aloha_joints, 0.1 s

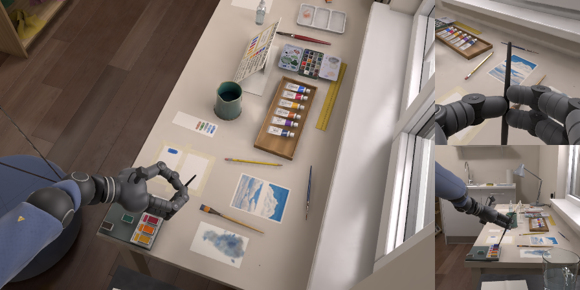R joints 109 58 -125 131 -18 -44 -154, 788 -187 883, 82 29 -50, 33 -94 -1, 0, tips 0 -12 158, 15 8 161, -15 9 161. Torso joints 539. Base. Camera 864 -618 1823, 0 52 -85, 100 6 4
[1.897, 1.013, -2.177, 2.290, -0.306, -0.776, -2.694, 0.00, 0.000, -0.012, 0.158, 0.015, 0.008, 0.161, -0.015, 0.009, 0.161, 0.539, 0.000, 0.000, 0.000]

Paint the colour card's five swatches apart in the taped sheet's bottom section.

[1.893, 1.017, -2.176, 2.308, -0.307, -0.794, -2.694, 0.00, 0.000, 0.007, 0.141, 0.015, -0.004, 0.154, -0.015, -0.001, 0.158, 0.539, 0.000, 0.000, 0.000]
